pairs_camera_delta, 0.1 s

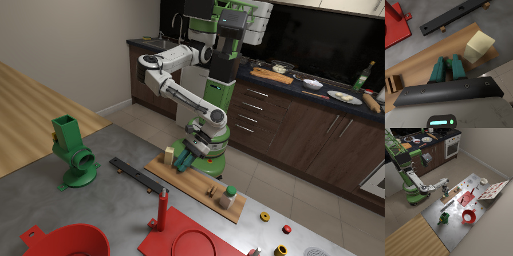R -46 145 703, -63 78 -2, -64 -50 58, 21. Base. Camera 547, 14 -82 -56

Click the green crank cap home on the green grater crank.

position x=+1 y=-6 z=-4 rotation rx=+0.0 ry=+0.0 rz=-0.1 grip=-21 | base forward=+0 left=+0 turn_left=+0.0
